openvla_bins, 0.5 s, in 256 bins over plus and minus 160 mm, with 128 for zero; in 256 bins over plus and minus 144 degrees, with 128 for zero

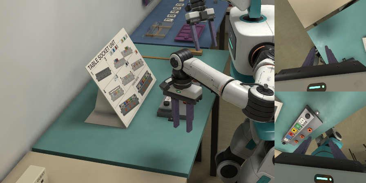R 322 -211 1950, 21 97 9, 93 -23 29, 80. L 161 121 1473, 7 87 49, -78 -26 57, 43. Base. Camera 965, -7 -87 -49

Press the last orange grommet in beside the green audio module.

128 127 128 128 128 128 159 128 128 128 128 128 128 85 128 128 128
